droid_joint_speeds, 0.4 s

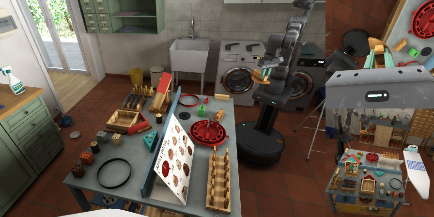R joints -10 25 61 0 94 -48, 564 25 410, 0 0 -100, 85 -53 0, 22. Torso joints 467. Base. Camera 1776 336 979, -56 -58 -59, -70 72 -4

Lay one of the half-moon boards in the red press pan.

[0.00, 0.00, 0.00, 0.00, 0.00, 0.00, 1.00, 0.000, 0.227, 0.185, -0.449]
